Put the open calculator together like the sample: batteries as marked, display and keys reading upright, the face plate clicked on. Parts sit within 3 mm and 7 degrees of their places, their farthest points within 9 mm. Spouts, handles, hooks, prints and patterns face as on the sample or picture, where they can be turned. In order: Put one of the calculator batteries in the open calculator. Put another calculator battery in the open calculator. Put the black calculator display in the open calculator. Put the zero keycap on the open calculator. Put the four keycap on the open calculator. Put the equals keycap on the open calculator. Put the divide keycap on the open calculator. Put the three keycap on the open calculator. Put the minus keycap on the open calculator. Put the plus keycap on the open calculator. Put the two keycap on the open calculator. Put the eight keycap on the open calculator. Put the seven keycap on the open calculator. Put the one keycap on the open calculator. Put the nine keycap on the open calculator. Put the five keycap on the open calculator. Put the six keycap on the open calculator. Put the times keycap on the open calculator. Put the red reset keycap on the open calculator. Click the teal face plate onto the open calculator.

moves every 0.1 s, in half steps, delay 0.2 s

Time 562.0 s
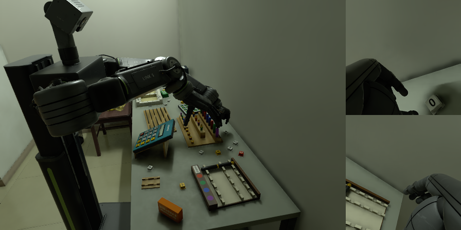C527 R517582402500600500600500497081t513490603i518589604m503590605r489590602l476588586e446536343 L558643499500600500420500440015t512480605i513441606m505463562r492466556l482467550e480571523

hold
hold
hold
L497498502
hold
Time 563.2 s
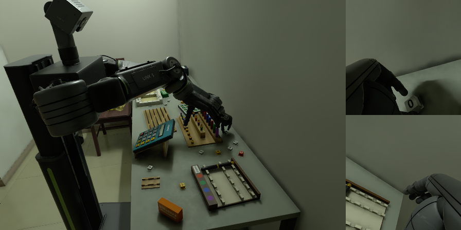C527 R517582402500600500600500497081t513490603i518589604m503590605r489590602l476588586e446536343 L560650498499600500423499436014t512480605i512442606m505463562r492466556l482467550e480577517

Lt500495500i501507500
Lt501498500i501504499
Lt501494498i501508497m500500498r500500498l500500498
Li501507497m500500497l501500498
Lt500491498i501508498r500500497
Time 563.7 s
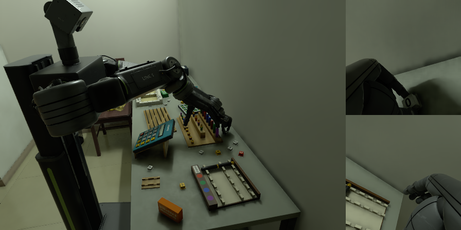C527 R517582402500600500600500497081t513490603i518589604m503590605r489590602l476588586e446536343 L560651499500600500423500436007t513476605i513449606m505463562r492466555l482467550e480577517

Lm500500497l501500498
Lr500500498l500500498
hold
L495498503t501492498m500500498r500500498l500500498
hold
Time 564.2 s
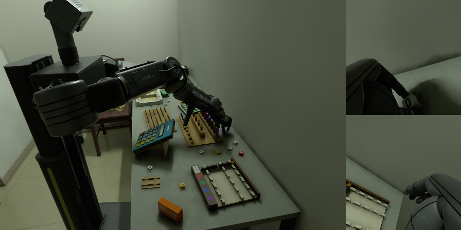C527 R517582402500600500600500497081t513490603i518589604m503590605r489590602l476588586e446536343 L560651499500600500423500436006t512475605i513449606m505463558r492466552l482467547e480577517

hold
hold
L495472512499502498500m500500499r499499499l500499499
L492442526499504498500e503456547
L489414553499508498500e493436583
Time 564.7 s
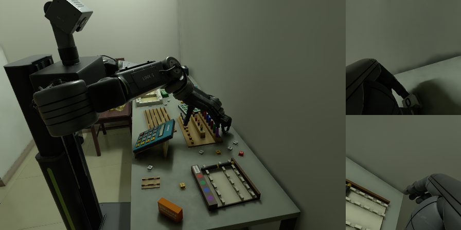C527 R517582402500600500600500497081t513490603i518589604m503590605r489590602l476588586e446536343 L560649499500600500423500436006t512475605i513449606m505463556r492466550l482467545e480577518

L482404576499510498500e481428602
L478400592497512499500e470432611
L476400600496512498500e460434610
L467410605496512498500
L459424611496512498500
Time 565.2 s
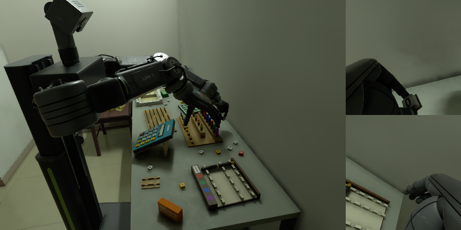C527 R517582402500600500600500497081t513490603i518589604m503590605r489590602l476588586e446537343 L557629516502600498418501442006t512475605i513449606m505463556r491466550l482466545e476562539

L446446616497512499500
L433466619497512499500
L424484619497512499500
L422494619497512499500e400494590
L419500618496512500500
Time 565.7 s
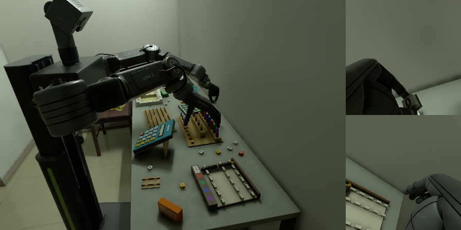C527 R517582402500600500600500497081t513490603i518589604m503590605r489590602l476588586e446536343 L546620538503600496414501449006t512475605i513449606m505463556r491466550l482466545e459556563

L420504615496512500500
L415514611497512499500
L412526603496512498500
L407546590497512499500
L405562579497512499500
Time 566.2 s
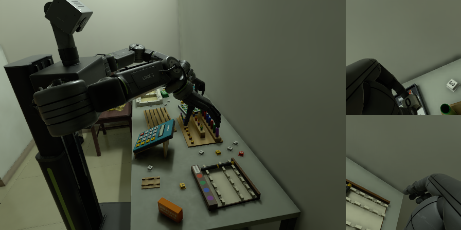C527 R517582402500600500600500497081t513490603i518589604m503590605r489590602l476588586e446537343 L529623562504600493410500457006t512475605i513449606m505463556r491466550l482466545e436558579

L407572567497512499500
L414574558497512499500
L429570545497512499500
L448562533497512499500
L469542518497508499500
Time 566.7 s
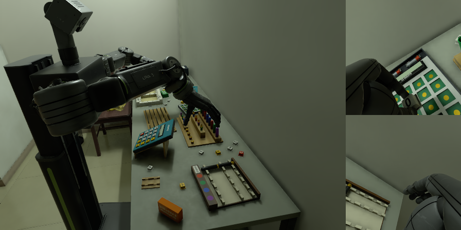C527 R517582402500600500600500497081t513490603i518589604m503590605r489590602l476588586e446537343 L509639578504599490406500466006t512475605i513449606m505463556r491466550l482466545e419562584

L486520508
hold
hold
hold
hold
hold
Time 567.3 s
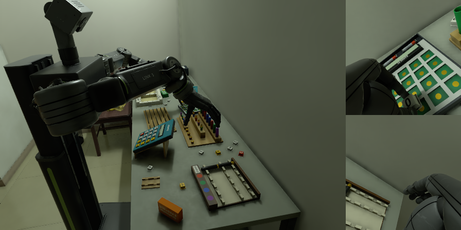C527 R517582402500600500600500497081t513490603i518589604m503590605r489590602l476588586e446537343 L507643580504599489405500469006t512475605i513449606m505463556r491466550l482466545e417563584

L500498496
hold
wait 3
L500510496500504500500
L500520493500506500500
L499526494500506500500
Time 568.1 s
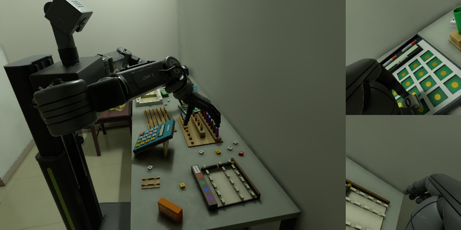C527 R517582402500600500600500497081t513490603i518589604m503590605r489590602l476588586e446537343 L507643579504599489405500469006t512475605i513449606m505463556r491466550l482466545e418563584

L498524497t501494498i501506498
L498516501t500498500i500502500
L497510502t500501500i500499500
L498504501t500501500i500499500
Lt500502500i500498500
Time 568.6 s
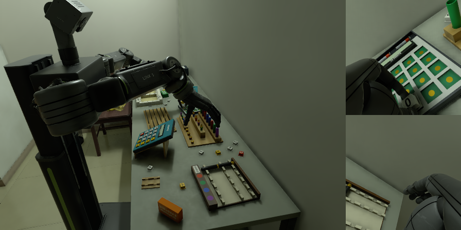C527 R517582402500600500600500497081t513490603i518589604m503590605r489590602l476588586e446537343 L507648579503599489404500472007t512476605i513448606m505463556r491466550l482466545e420564584

Lt500503500i500498500
Lt500505500i499494499m500500501r500500501l500500501
Li499496499m500500502r500500502l500501503
Li500498499m500499503r500500503
Lt500503500m500499503r500500503l501501503
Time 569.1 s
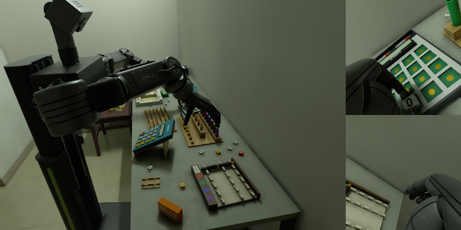C527 R517582402500600500600500497081t513490603i518589604m503590605r489590602l476588586e446537343 L507648579503599489404500472013t513479605i512443606m505463557r491466551l482466546e421564583

Lm500500502r500500503
Lm500500502
Lt500501500r500500502l500500501
Lm500500502l500500501
hold
L501478490t500499500
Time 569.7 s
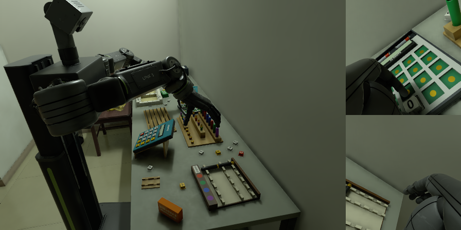C527 R517582402500600500600500497081t513490603i518589604m503590605r489590602l476588586e446537343 L507648579503599489404500472016t513481604i513443605m506463561r491466555l482467550e421564583

L504450479t500502500i500498500m500500501
L511426452t500501500
L516414425t500499500m500501501
L522410403
L524410395
L525412392
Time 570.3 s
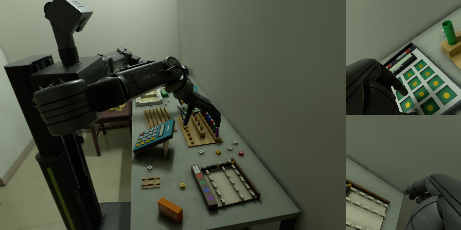C527 R517582402500600500600500497081t513490603i518589604m503590605r489590602l476588586e446537343 L510634568503599489404500471016t513481604i513441605m506463562r491466555l482467550e418562584

Re501498502 L525412392e545478490
L522412392
L518414389
L505428383
L488442377
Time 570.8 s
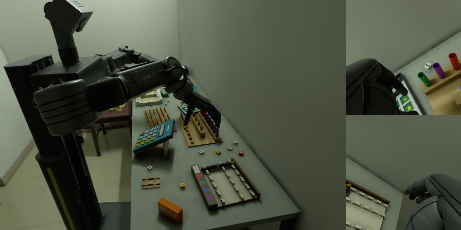C527 R517582402500600500600500497081t513490603i518589604m503590605r489590602l476588586e446536343 L515618548503599489404500471015t513480604i513441605m506464562r491466555l482467550e427558582

L467464373500504500500
L449480375500508500500e551480477
L437492374501512502500
L433496375501516502500
L431500376503520501500
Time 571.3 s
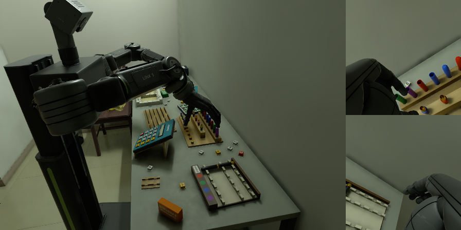C527 R517582402500600500600500497081t513490603i518589604m503590605r489590602l476588586e446536343 L509608519503599490403501475015t513480604i513441605m506464562r491466555l482467550e438554578

L433500375503522501500e574480456
L433500375503522501500e584458438
L433498375501522502500e590432416
L431500376501522502500e592416392
L431500376503522501500e588404371
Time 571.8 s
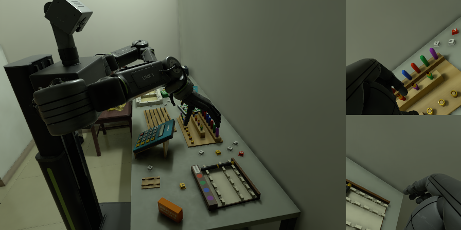C527 R517582402500600500600500497081t513490603i518589604m503590605r489590602l476588586e446536343 L496608495502600492401501488015t513480604i513441605m506464562r491466555l482467550e455547566

L432500378503522501500e578404349
L432498378503520501500e562402333
L432498378504520502500e549426331
L432500378503522501500e540456339
L430500379503522501500e532484351
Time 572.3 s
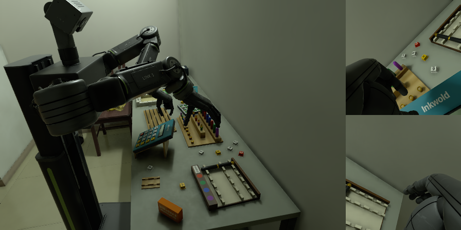C527 R517582402500600500600500497081t513490603i518589604m503590605r489590602l476588586e446536343 L482608469501600494400501503015t513480604i513441605m506464562r491466555l482467550e470527534

L430504379503522501500e524502356
L435524387503522501500e518522362
L444552398503522501500e522554376
L460586424500522500500e534604412
L476612452500522500500e538640450
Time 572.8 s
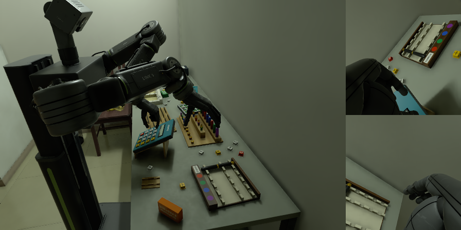C527 R517582402500600500600500497081t513490603i518589604m503590605r489590602l476588586e446536343 L468610444500600497402500519015t513480604i513441605m506464562r491466555l482467550e476528503

L487626475500522500500e533652481
L493628488502522499500e522648498
Re500500500 L494614494502520499500e512632509
L496598498502520496500e505616520
L497566502501516497500e499584522
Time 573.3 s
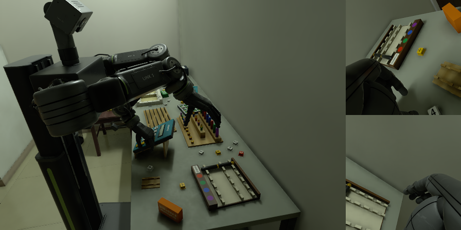C527 R517582402500600500600500497081t513490603i518589604m503590605r489590602l476588586e446536343 L464634434499600499406499534015t513480604i513441605m506464562r491466555l482467550e482557496

L498536504
hold
hold
hold
hold
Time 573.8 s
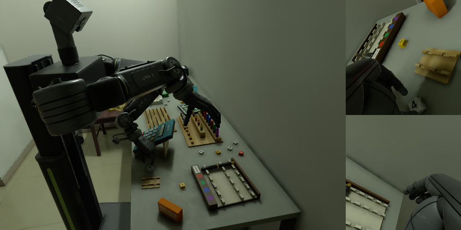C527 R517582402500600500600500497081t513490603i518589604m503590605r489590602l476588586e446536343 L463645434500600500409500542015t513480604i513441605m506464562r491466555l482467550e482567498

hold
hold
L499500505
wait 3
L505512501
L511526503
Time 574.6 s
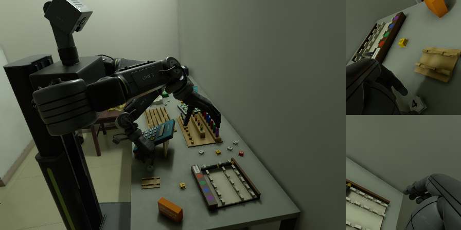C527 R517582402500600500600500497081t513490603i518589604m503590605r489590602l476588586e446536343 L463645434500600500409500542015t513480604i513441605m506464562r491466555l482467550e482567499

L511534503
L505530501t500497500i500502500
L500520500t500495500i500504500
L498512501i500504500
Lt500496500i500504500
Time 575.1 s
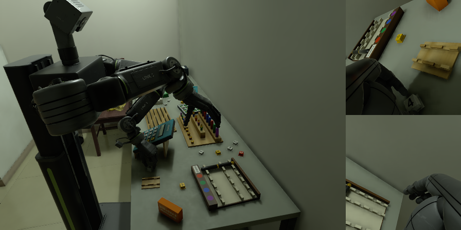C527 R517582402500600500600500497081t513490603i518589604m503590605r489590602l476588586e446536343 L465651434500600500409500542011t513477604i513444605m506464562r491466555l482467550e481571499

Lt500496500i500504500
Lt500496500i500504500
Lt500499500i500501500
Lt500495498i501505498m500500499r500500499l500500499
Li501506498m500500497r500500497l501500498
